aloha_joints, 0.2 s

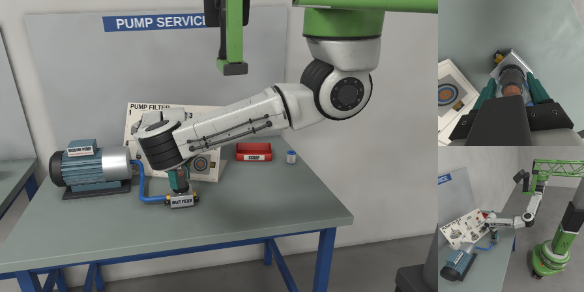R joints -87 72 97 84 -72 -82 125, 712 320 939, 0 0 -100, -82 58 0, 66. Torso joints 540. Base. Camera -266 331 1508, 90 -14 -42, -16 -99 -3
[-1.512, 1.254, 1.688, 1.470, -1.263, -1.429, 2.185, 0.70, 0.540, 0.000, 0.000, 0.000]

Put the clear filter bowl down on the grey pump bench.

[-1.511, 1.273, 1.707, 1.473, -1.282, -1.412, 2.441, 0.70, 0.540, 0.000, 0.000, 0.000]
